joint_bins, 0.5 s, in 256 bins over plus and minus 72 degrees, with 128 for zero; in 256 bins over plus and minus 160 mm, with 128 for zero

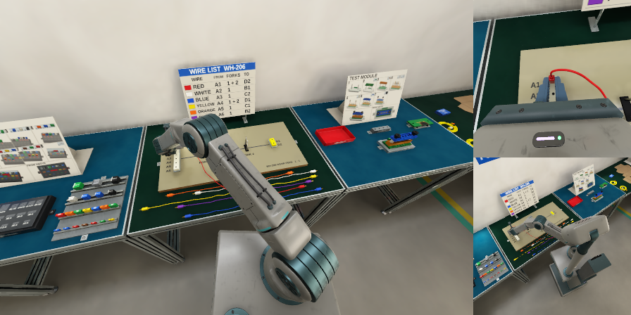R joints -42 62 12 72 98 -31 -80, 623 507 916, 66 16 -73, 23 -97 0, 11. Torso joints 599. Base. Camera -3 151 1605, 62 2 -78, 3 -100 0

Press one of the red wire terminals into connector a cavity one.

128 127 129 129 128 128 127 0 128 128 128 128
